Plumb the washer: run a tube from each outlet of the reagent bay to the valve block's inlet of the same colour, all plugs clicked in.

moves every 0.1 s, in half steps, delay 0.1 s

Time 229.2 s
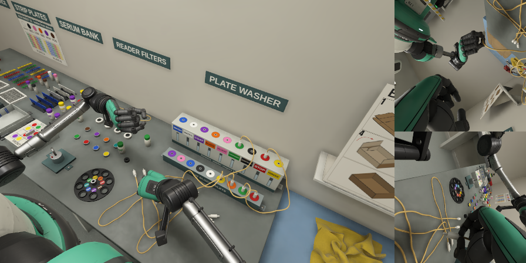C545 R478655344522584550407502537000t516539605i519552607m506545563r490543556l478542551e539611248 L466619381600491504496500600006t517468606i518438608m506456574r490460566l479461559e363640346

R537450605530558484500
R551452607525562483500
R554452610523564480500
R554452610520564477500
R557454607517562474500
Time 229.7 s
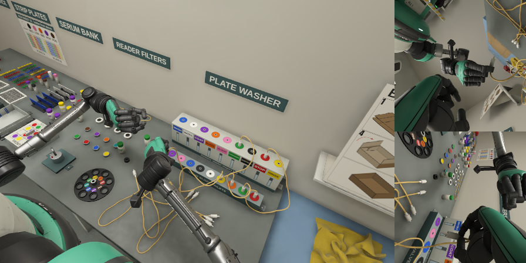C545 R488643368556567549434501575000t516539605i519552607m506545563r490543556l478542551e531623264 L466619381600491504496500600006t517468606i518438608m506456574r490460566l479461559e363640346

R563466599514552474500
R572480589511540475500
R589498577511522475500e487480541
R601514566511508475500e507480516
R606524558510500476500e513484501
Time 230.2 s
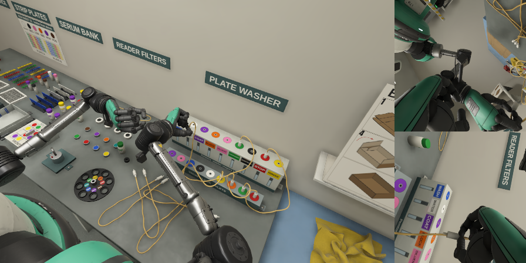C545 R507635392584547528468501595000t516539605i519552607m506544563r490543556l478542551e520623286 L466619381600491504496500600006t517468606i518438608m506456574r490460566l479461559e363640346

R601528552507498479500e508490500
R582528548507498482500e501492507
R562528539506498486500
R540520528504498490500
R523512517
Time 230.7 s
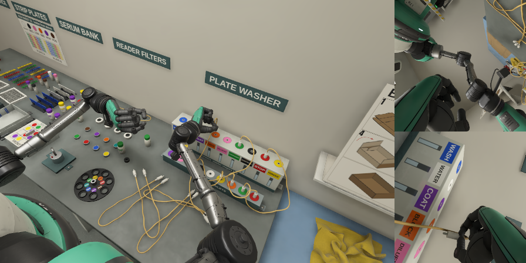C545 R531641406590529531468500595000t516539605i519552607m506544563r490543556l478542551e521620288 L466619381600491504496500600006t517468606i518438608m506456574r490460566l479461559e363640346

R510506507500500497500t504516491i504485490m500501500
Rt503511494i503489493m500501499r500501499
Rt503508496i502492495
hold
hold
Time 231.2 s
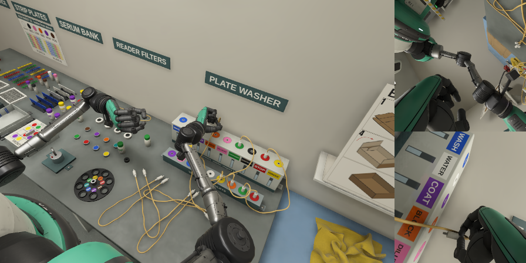C545 R533642407591528531467500595000t516538605i519552608m506545562r490543555l478542551e520620289 L466619381600491504496500600006t517468606i518438608m506456574r490460566l479461559e363640346

Rm500500501
hold
hold
hold
R500508503506500500500
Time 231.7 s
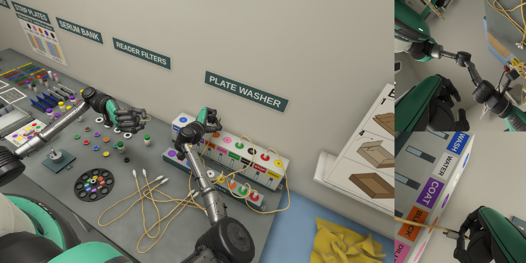C545 R533642407591528531467500595000t516538605i519552608m506545563r490544555l478542551e520620289 L466619381600491504496500600006t517468606i518438608m506456574r490460566l479461559e363640346

R499516504508500500500
R499518504508500500500
R499514501506500500500
hold
R500502500503500500500
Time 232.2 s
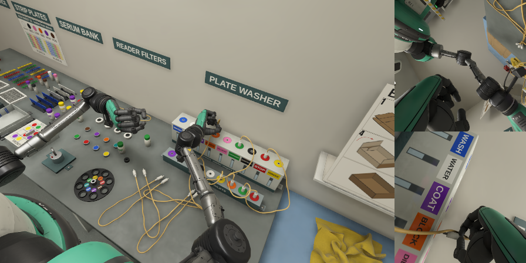C545 R533645408591526533467495594000t516538605i519552608m506545563r490544555l478542551e518622288 L466619381600491504496500600006t517468606i518438608m506456574r490460566l479461559e363640346

hold
hold
R501500499506500503500
R503502497510500504500
R503506497508500503500
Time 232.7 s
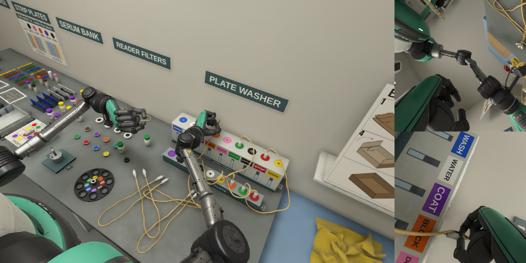C545 R533646408591526534467492594000t516538605i519552608m506545563r490544555l478542551e518623288 L466619381600491504496500600006t517468606i518438608m506456574r490460566l479461559e363640346

R501510499
R500512500
R500510500
R499508499
R499508499t502509495i502490494
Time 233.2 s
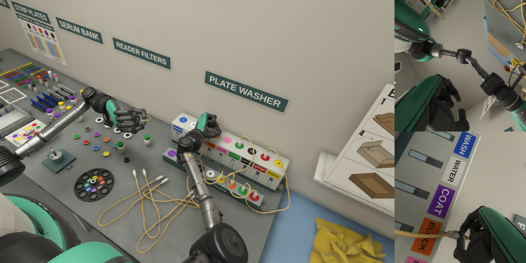C545 R533648408590526535467488594000t516538605i519553608m506545563r490544555l478542551e517625287 L466619381600491504496500600006t517468606i518438608m506456574r490460566l479461559e363640346

R499510496t502511494i502489493
R500514492t503513493i503487491
R500516492t504515492i503485490
R500518494t504516490i503484488
Rt504518489i504482487
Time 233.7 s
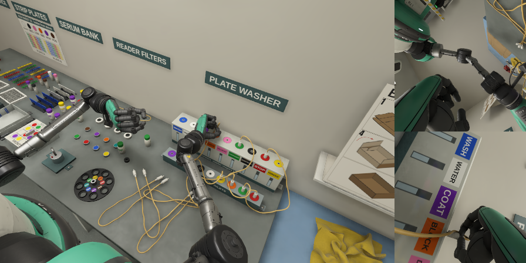C545 R533649407590525535467488594000t516539605i519553608m506545563r490544555l478542551e517625286 L466619381600491504496500600006t517468606i518438608m506456574r490460566l479461559e363640346

hold
hold
R500520494i504481486
R501524493
R503528492
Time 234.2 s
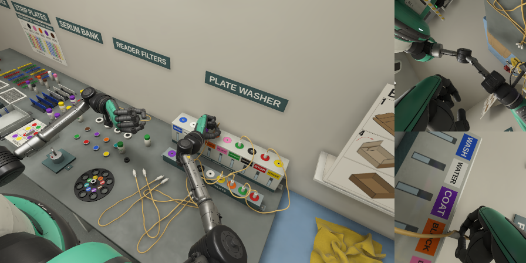C545 R533649407590525535467487594000t515540605i519553609m506545563r490544555l478542551e517626286 L466619381600491504496500600006t517468606i518438608m506456574r490460566l479461559e363640346

R503530492
R504534490
R506538491
hold
hold
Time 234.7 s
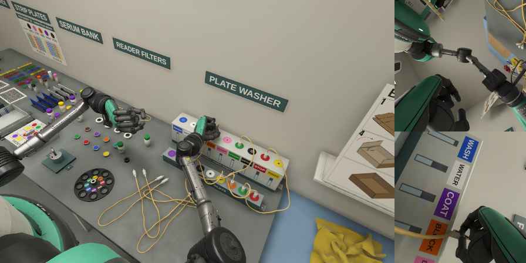C545 R533651406590525535467487594000t514541605i519554609m506545563r490544555l478542551e517626286 L465619381600491504496500600006t517468606i518438608m506456574r490460566l479461559e363640346

hold
hold
R506518497
R504508501
R506502503
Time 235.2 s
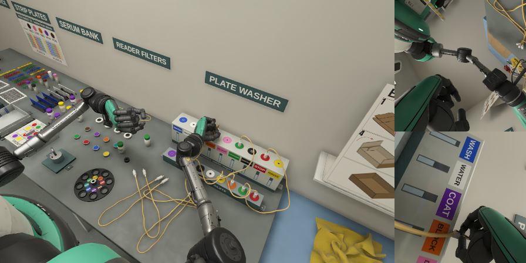C545 R533651406590525535467487594000t514541605i519554609m506545563r490544555l478542551e517626286 L465619381600491504496500600006t517468606i518438608m506456574r490460566l479461559e363640346

R504498504
R504498504
hold
hold
hold
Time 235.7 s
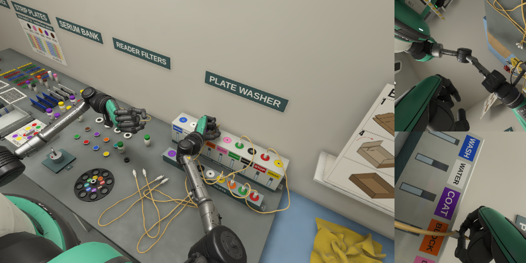C545 R533650407590526535467488594000t515540605i519553608m506545563r490544555l478542551e517626286 L466619381600491504496500600006t517468606i518438608m506456574r490460566l479461559e363640346

Rt504515491i503483488m500499501r500499501l500499501
R500500500t503506496i501493494m500499505r500500503l501498503
R499500499t502496500i499504498m500497508r500498508l501498506
R497500497t502492501i499509499m500499505r500498506l501498507
R496500499t502492502i499509500m500498505
R493500499499500499500t502492502i499508501m500500502r500500502
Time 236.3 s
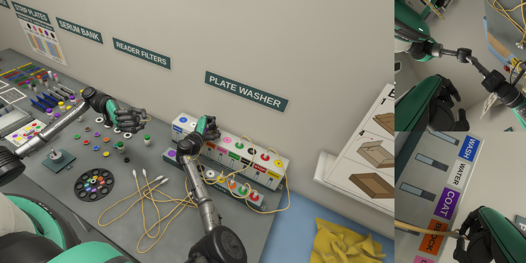C545 R533650407590526535467489594001t517535605i518559607m506543570r490541563l479539557e517626286 L466619381600491504496500600006t517468606i518438608m506456574r490460566l479461559e363640346

R487498496489500494500t501497501i500502500m500500502r500500502l500500502
R477498492479500493500t499500500i500499500m500501502r500500502
R463494480482500496500t499502500m500501503e507492501
R449490463490500504500m500501502r500499501e510500487
R440488435493500516500r500499501e517510463
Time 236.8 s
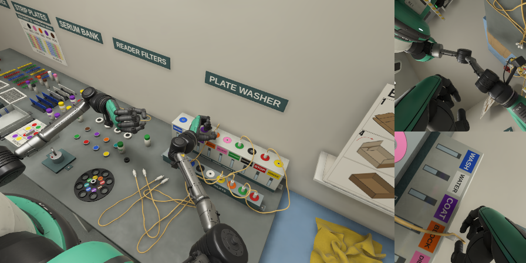C545 R525649402591527532467500594006t517532606i518563608m506543574r490541565l478539560e518625286 L466619381600491504496500600006t517468606i518438608m506456574r490460566l479461559e363640346

R436486411492500523500e522514449
R437488396489498528500e531510438
R444492394487490533500
R464500408482472535500
R484510425477452534500
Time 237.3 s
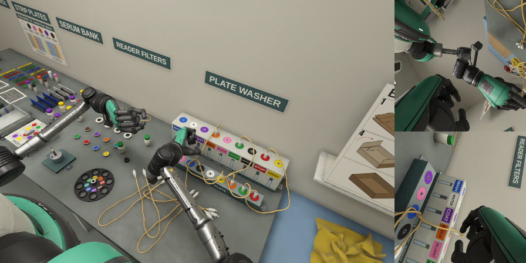C545 R510649378577553536457501590006t517532606i518563608m506543574r490540566l478539560e527626268 L466619381600491504496500600006t517468606i518438608m506456574r490460566l479461559e363640346

R498514445479444530500
R506516460480446526500
R510514470480446523500
R513514473479448521500
R514512474479452518500
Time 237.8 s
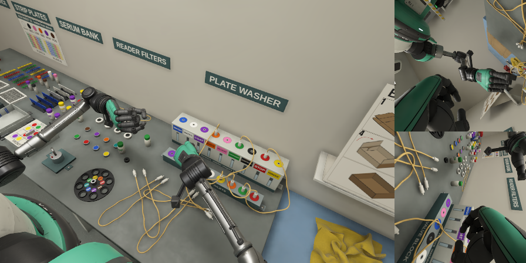C545 R509653369544573552422503563006t517532606i518563608m506543574r490540566l478539560e539612254 L466619381600491504496500600006t517468606i518438608m506456574r490460566l479461559e363640346

R515512476479454516500e511468497
R517514474476448513500e503490511
R517518469468434510500
R517520463460420509500
R515522459456414504500
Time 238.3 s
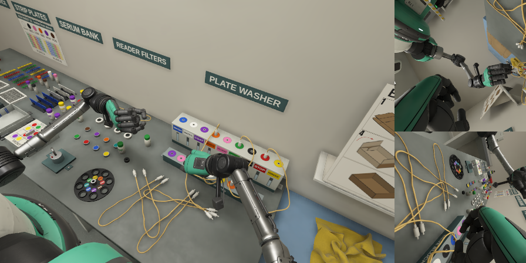C545 R511658360510589544401503516006t517532606i518563608m506543574r490540566l478539560e542605255 L466619381600491504496500600006t517468606i518438608m506456574r490460566l479461559e363640346

R514526458455414497500
R515532456453416487500
R515540456456422479500
R515552459459432473500e459494586
R514564460462440470500e456500575
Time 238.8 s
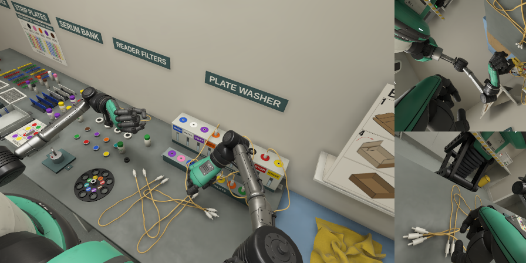C545 R514669346499600503420501440006t517532606i518563608m506543574r490540566l478539560e533605282 L466619381600491504496500600006t517468606i518438608m506456574r490460566l479461559e363640346

R514570463466446466500
R511568466470452465500
R508550475480464472500
R506532483487478482500
R503514492494490492500
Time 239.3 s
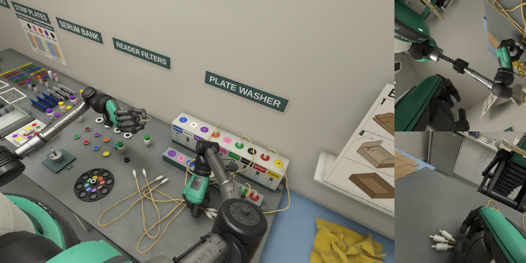C545 R518683338524596485447500415006t517532606i518562608m506543574r490540566l478539560e525608292 L466619381600491504496500600006t517468606i518438608m506456574r490460566l479461559e363639346

R500504497
hold
hold
R516500496503500503500
R530500490504500507500
R542500486506500511500
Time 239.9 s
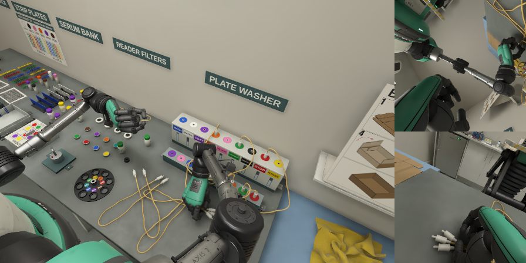C545 R520684337525596485449500414006t517532606i518562608m506543574r490540566l478539560e525608292 L466619381600491504496500600006t517468606i518438608m506456574r490460566l479461559e363639346

R549502484507500513500
R542508486506500508500
R530512490
R518512496
R511508497
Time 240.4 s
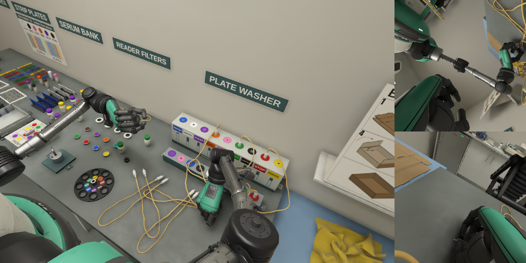C545 R529685334518598489449500414006t517532606i518562608m506543574r490540566l478539560e529608287 L466619381600491504496500600006t517468606i518438608m506456574r490460566l479461559e363639346

R504508499500500500500
R501508499
R500508500
R500506500
hold
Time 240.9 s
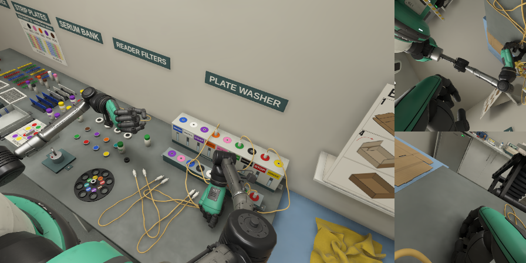C545 R531688333518598489449500414006t517532606i518562608m506543574r490540566l478539560e528609288 L466619381600491504496500600006t517468606i518438608m506456574r490460566l479461559e363639346

hold
Rt500504500i501495500
R499504501
Ri500495500
R497502500i500495500
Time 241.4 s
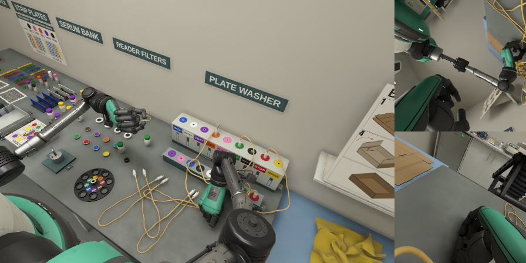C545 R530688334518598489449500414000t518536606i519558608m506543574r490540566l478539560e528609288 L466619381600491504496500600006t517468606i518438608m506456574r490460566l479461559e363639346

hold
Rt500501500i501495500
Rt500502500
Rt500498500i499500500
Rt500501499i500499499m500500499r500500499l501500499
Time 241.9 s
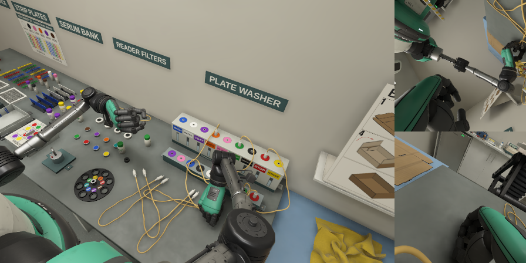C545 R530688333518598489449500414000t518537606i519553608m506543574r490540566l478539560e528609288 L466619381600491504496500600006t517468606i518438608m506456574r490460566l479461559e363639346

Rt500503498i500497498m500500497r500500497l501500497
Rt500505498i501496498
R503500497i501496498m500500497r500500497l501500497
R507498496t501505498i501495498m500500497r500500497l501500497
R514498491m500500497
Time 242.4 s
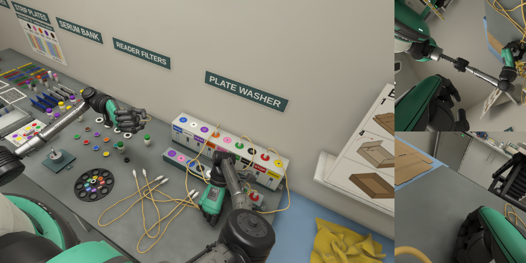C545 R531688333518598489449500414000t518538605i520552607m506544570r490540562l479539556e528609288 L466619381600491504496500600006t517468606i518438608m506456574r490460566l479461559e363639346

R523498489t500503499i500497499m500500497r500500497l500500498
R531498483t500501500i500499500m500500497l500501498
R537498480r500501498
R532500481
R524500487t500503499i500497499r500502500l500501500
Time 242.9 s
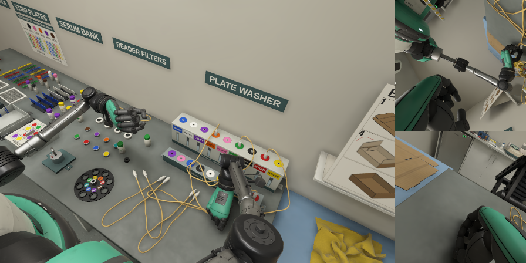C545 R538688329518598489449500414000t518537606i519552608m506544566r490540559l479540553e530608285 L466619381600491504496500600006t517468606i518438608m506456574r490460566l479461559e363639346

R517500491
hold
hold
hold
hold
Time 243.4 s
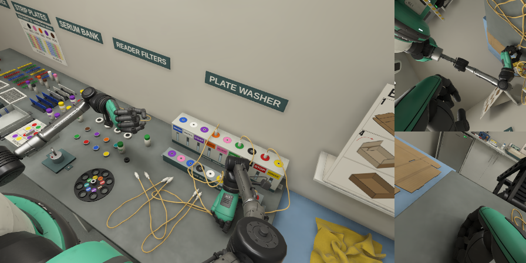C545 R540688328518598489449500414000t517537606i519552608m506544566r490542559l479541553e531608283 L466619381600491504496500600006t517468606i518438608m506456574r490460566l479461559e363639346

R497492500
R496480499t501504499i501496498
R494466497501504501500i501496497m500501499r500500499l500500499
R490454493500508500500t501505498
R483448489500518500500i501496497m500501499r499501498
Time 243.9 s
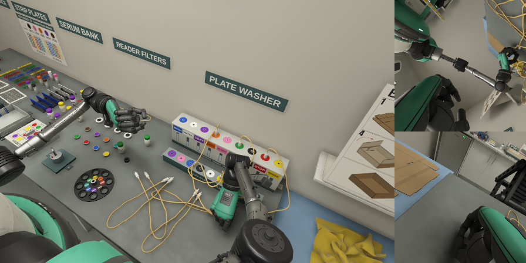C545 R539681327518598489447500415000t518538606i519552608m506544565r490542558l478541553e534606280 L466619381600491504496500600006t517468606i518438608m506456574r490460566l479461559e363639346

R474446483500530500500i501495498m500500499
R470446479500540500500t501504498i501496498l500501499e525480460
R470448479499540501500i500496498m500500501r500500501l501500500
R477458483499534501500i500496497l501500501
R484470487499524501500t500505498i500495497
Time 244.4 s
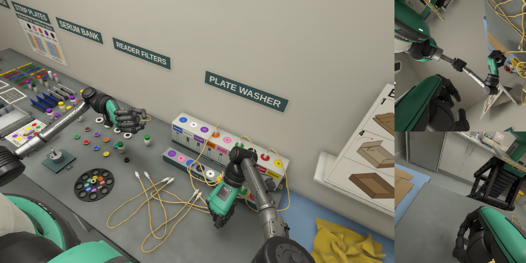C545 R532668323514598485424501435000t518538606i519551608m507545565r490542558l479541552e540601271 L466619381600491504496500600006t517468606i518438608m506456574r490460566l479461559e363640346

R493486493
Rt501506497i502494496
Rt501504498i501496497m500500499r500500499l500500499
hold
Rm500500498
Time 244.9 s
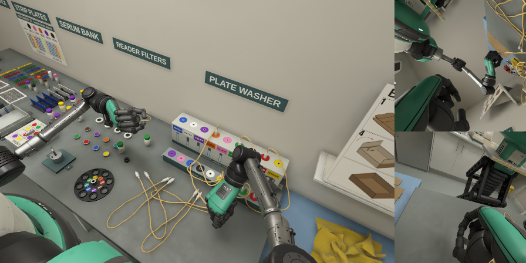C545 R531667322513598483421500439000t518539606i520551608m507545565r490542558l478541553e540601269 L466619381600491504496500600006t517468606i518438608m506456574r490460566l479461559e363640346

hold
hold
R499500499500504500500
R493512493497514497500
R486528486494528497500
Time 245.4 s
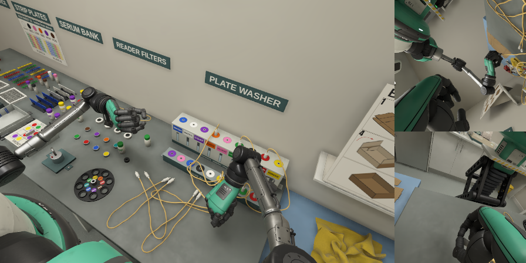C545 R530667321513598482418500443000t518539606i519552608m507545563r490542557l478541552e540601268 L466619381600491504496500600006t517468606i518438608m506456574r490460566l479461559e363640346

R476548479490546496500
R472562472489558494500
R476564470490550496500r500501499l500500499
R486556475493532499500t501505498i501494497
R494544480497516500500t501504498i501495497r500501499
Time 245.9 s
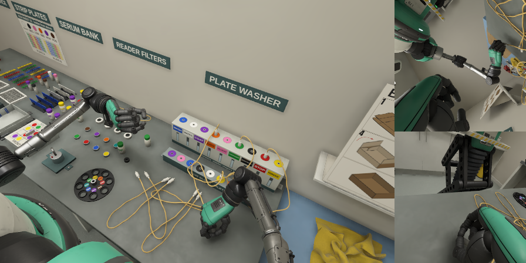C545 R525682314507595470402500479000t518538606i519552608m507545563r490543557l478541551e540608262 L466619381600491504496500600006t517468606i518438608m506456574r490460566l479461559e363640346

R500534486i501496497
R501522490
R500512494t500504498
R500506497
hold
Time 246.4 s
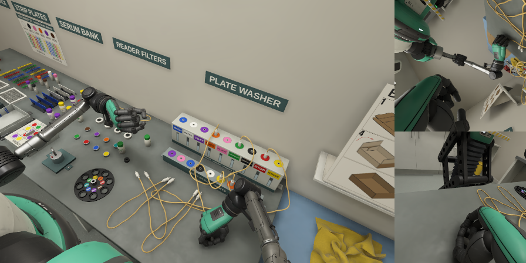C545 R525687312506595470402500481000t518539606i519552608m507545563r490543556l478541551e539609261 L466619381600491504496500600006t517468606i518438608m506456574r490460566l479461559e363640346

hold
Rt500502499i500498499
Rt500500501i500499500
Rt500499500i500501500
Rt500498500i500502500
